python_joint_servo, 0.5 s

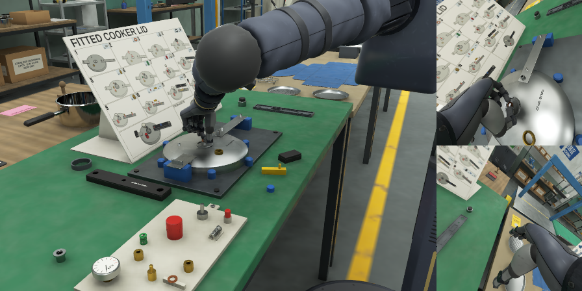R joints 92 102 -83 124 -100 64 -155, 417 -437 254, 0 0 -100, 100 0 0, 96, tips 15 -12 123, 21 106 124, 4 106 125, -13 107 122, -28 104 102. L joints 61 71 -89 122 46 -40 37, 451 240 52, 0 0 -100, -87 50 0, 3, tips 18 -33 106, 19 -59 108, 6 -45 63, -10 -43 56, -22 -42 51. Torso joints 755. Camera -138 1005 457, 53 -75 -39, -82 -58 -1
right.servo_j([1.606, 1.776, -1.451, 2.169, -1.752, 1.109, -2.699])
right.gripper.move(0.096)
right.move_thumb(0.015, -0.012, 0.123)
right.move_index(0.021, 0.106, 0.124)
right.move_middle(0.004, 0.106, 0.125)
right.move_ring(-0.013, 0.107, 0.122)
right.move_little(-0.028, 0.104, 0.102)
left.servo_j([1.072, 1.246, -1.558, 2.124, 0.798, -0.703, 0.639])
left.gripper.move(0.003)
left.move_thumb(0.018, -0.033, 0.106)
left.move_index(0.019, -0.059, 0.108)
left.move_middle(0.006, -0.045, 0.063)
left.move_ring(-0.010, -0.043, 0.056)
left.move_little(-0.022, -0.042, 0.051)
torso.move(0.755)

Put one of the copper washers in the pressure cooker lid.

left.servo_j([1.060, 1.239, -1.560, 2.114, 0.783, -0.694, 0.645])
left.gripper.move(0.000)
left.move_thumb(0.018, -0.038, 0.104)
left.move_index(0.019, -0.055, 0.105)
left.move_middle(0.006, -0.045, 0.062)
left.move_ring(-0.010, -0.044, 0.056)
left.move_little(-0.021, -0.041, 0.051)
